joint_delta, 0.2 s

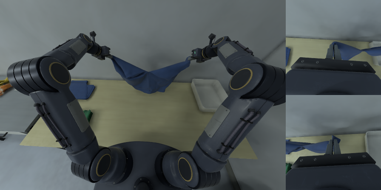R joints -6 31 -25 64 27 48 -32, 684 -301 449, 67 26 -70, 13 -96 -23, 3. L joints -9 30 -23 67 23 45 -28, 682 275 449, 67 -26 -70, -13 -96 23, 4. Torso joints 579. Base. Head 3 52. Camera 49 4 825, 61 3 -79, 5 -100 0

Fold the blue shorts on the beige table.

R501492503519497493482497 L499492502518495494485499 B500500500 E500500
